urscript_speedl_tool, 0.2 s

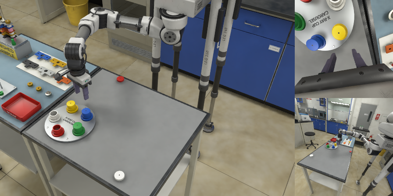R -291 906 989, -1 100 0, -74 0 68, 50. Base. Camera 972, 0 69 73, 100 0 0

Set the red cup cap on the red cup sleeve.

speedl(in_tool([-0.221, -0.002, 0.011, 0.00, 0.00, 0.00]), a=5)
rq_move(137)
set_base([0.000, 0.000, 0.00])
